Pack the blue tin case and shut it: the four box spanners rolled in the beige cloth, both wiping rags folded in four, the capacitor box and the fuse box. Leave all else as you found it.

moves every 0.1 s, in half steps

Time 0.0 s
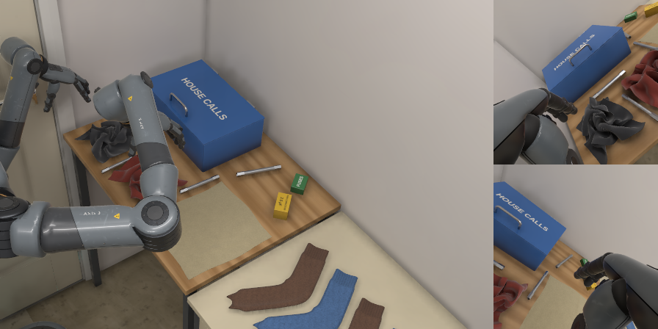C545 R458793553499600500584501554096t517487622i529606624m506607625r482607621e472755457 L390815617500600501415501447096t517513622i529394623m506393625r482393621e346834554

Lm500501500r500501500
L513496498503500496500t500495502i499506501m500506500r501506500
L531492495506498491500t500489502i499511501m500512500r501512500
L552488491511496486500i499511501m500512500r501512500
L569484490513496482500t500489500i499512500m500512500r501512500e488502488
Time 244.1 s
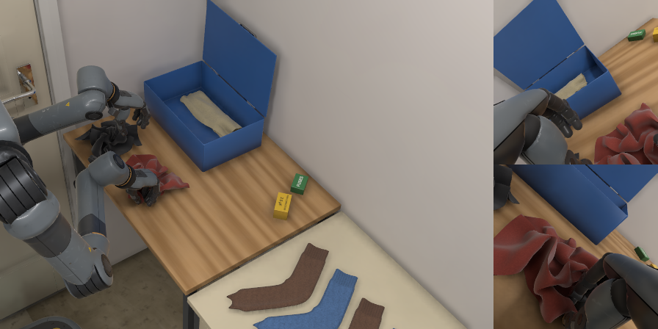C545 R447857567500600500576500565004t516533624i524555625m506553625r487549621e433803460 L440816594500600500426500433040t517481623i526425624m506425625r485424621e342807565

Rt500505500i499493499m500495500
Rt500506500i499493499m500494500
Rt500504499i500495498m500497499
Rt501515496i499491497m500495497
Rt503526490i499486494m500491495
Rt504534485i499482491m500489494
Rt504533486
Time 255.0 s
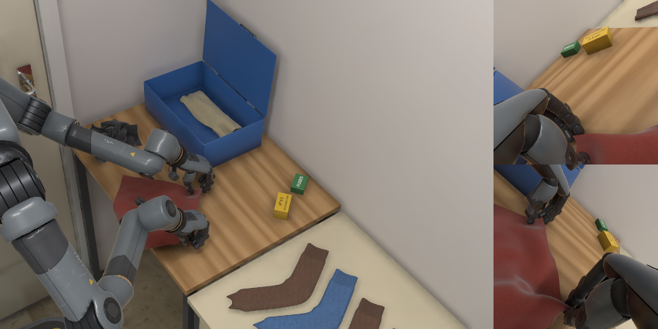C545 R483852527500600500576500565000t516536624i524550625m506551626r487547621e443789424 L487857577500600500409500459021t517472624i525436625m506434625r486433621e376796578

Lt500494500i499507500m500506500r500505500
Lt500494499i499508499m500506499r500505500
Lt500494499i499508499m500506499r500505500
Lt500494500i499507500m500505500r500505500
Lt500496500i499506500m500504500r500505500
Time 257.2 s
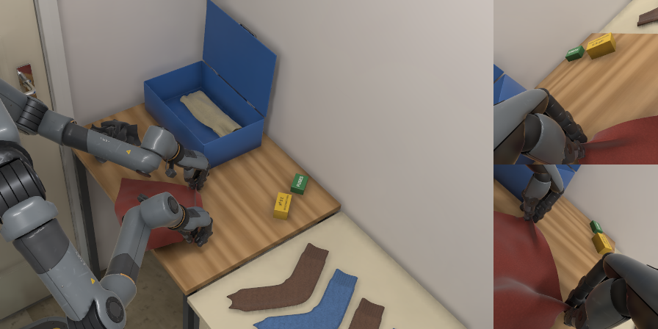C545 R486848526502600501578498563000t516536624i524550625m506551626r487547621e445787423 L485851576502600501409502458000t515460624i524448625m506450624r487453621e372797579

R527452497505506495500 L481444495503496494500
R527452497503504494500 L481444495503496494500
R525448496503504494500 L483442493503496494500
R521446498505504495500 L485442495503496494500
R516446499505504495500 L485442495503496494500
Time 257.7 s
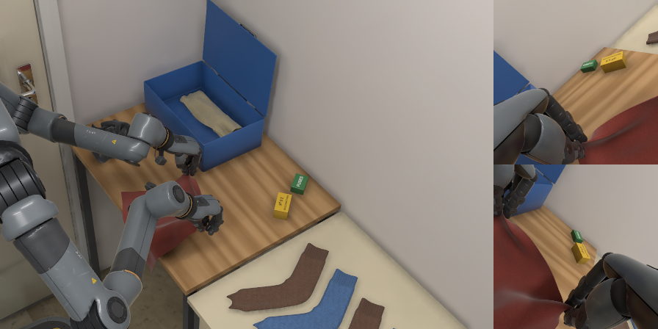C545 R493834525507600505580491559000t516536624i524550625m506551626r487547621e447783421 L481835575508600504411509455000t515460624i524448625m506450624r487453621e366798581

R513446498503504494500 L485444493505496495500e492498511
R508444499503504494500 L485444493505496497500
R506444501503502494500e511484494 L485442493503498496500
R506444499503502494500e511482494 L485442493503498494500
R504446499503504494500e509486495 L485442493503496494500
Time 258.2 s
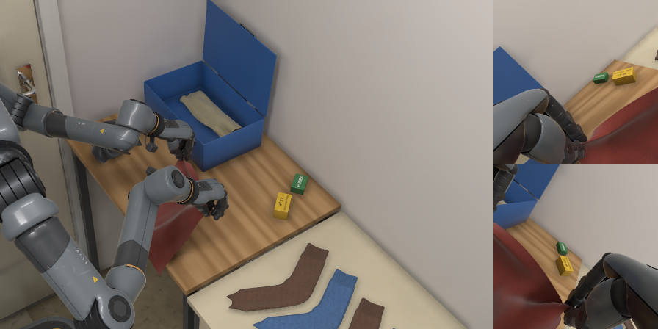C545 R496818525512599508581485557000t516536624i524550625m506551626r487547621e450780419 L477819573513599507414515452000t515460624i524448625m506450624r487453621e364798583

R504444499505504495500e509488495 L485442493503496494500
R504444501503502494500e511488498 L487442494505496495500
R504444501503502494500e510488500 L487444494505498495500
R504444501503504494500e510488500 L487444494503498494500
R504444499503504494500e510488500 L485442493503496494500
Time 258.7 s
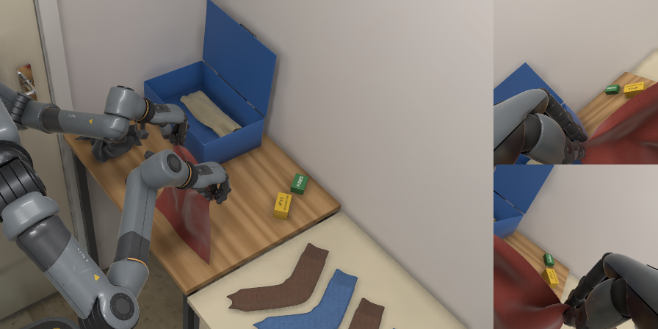C545 R497803525518598511582479553000t516536624i524550625m506551626r487547621e453776418 L473803571519598511416522450000t515460624i524448625m506450624r487453621e365797584

R506446499503502494500e510488500 L485442493503496494500
R504454501503502494500e510490500 L489454494503498496500
R502468500503502496500 L492466497502498498500
R502482500 L496482499
hold
